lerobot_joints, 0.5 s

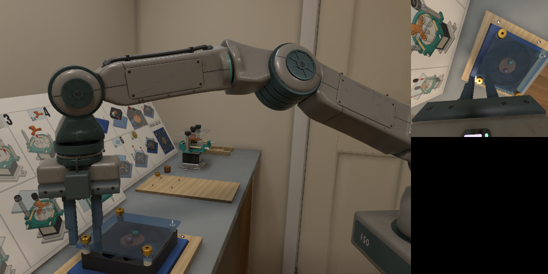R joints 4 60 34 44 -29 82 -78, 744 95 74, 0 0 -100, -99 -12 0, 24. Torso joints 405. Base. Camera 609 585 341, -10 -97 -22, -100 10 2
{"j1.pos": 3.8, "j2.pos": 60.5, "j3.pos": 33.9, "j4.pos": 43.7, "j5.pos": -29.5, "j6.pos": 81.9, "j7.pos": -77.9, "grip.pos": 22, "t1.pos": 405.0, "forward.pos": 0.0, "left.pos": 0.0, "turn_left.pos": 0.0}

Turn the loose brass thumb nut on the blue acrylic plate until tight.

{"j1.pos": 6.3, "j2.pos": 62.3, "j3.pos": 42.4, "j4.pos": 43.4, "j5.pos": -36.6, "j6.pos": 83.8, "j7.pos": -139.3, "grip.pos": 22, "t1.pos": 405.1, "forward.pos": 0.0, "left.pos": 0.0, "turn_left.pos": 0.0}
